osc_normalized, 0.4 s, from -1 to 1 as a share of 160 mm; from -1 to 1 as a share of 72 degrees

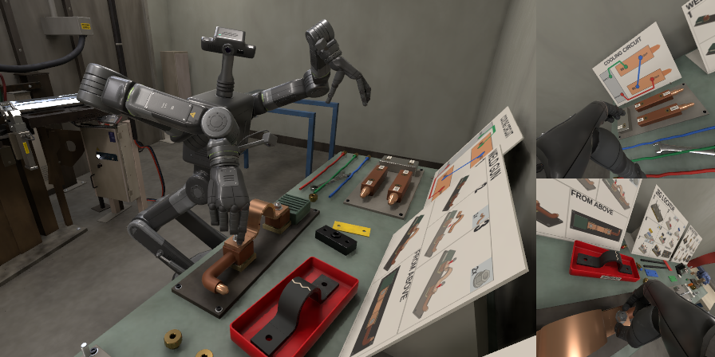R 333 -600 79, -1 0 -100, 50 -87 -1, 12, tips 15 27 124, 15 66 125, 7 43 72, -10 40 64, -22 39 59. L 502 -45 267, 0 0 -100, -100 0 0, 96, tips 15 12 123, 21 -106 124, 4 -106 125, -13 -107 122, -28 -104 102. Base. Camera 538 -1095 437, -25 88 -40, 96 28 1

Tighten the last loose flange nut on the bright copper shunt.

[-0.005, 0.002, 0.000, 0.001, 0.003, 0.506, 0.75, 0.000, 0.000, 0.000, 0.000, 0.000, 0.000, -0.006, 0.007, 0.007, 0.000, 0.000, 0.009, 0.000, 0.000, 0.000, -0.002, 0.001, 0.001, 0.000, 0.000, 0.000, -1.00, 0.000, 0.000, 0.000, 0.000, 0.000, 0.000, 0.000, 0.000, 0.000, 0.000, 0.000, 0.000, 0.000, 0.000, 0.000, 0.000, 0.000, 0.000]
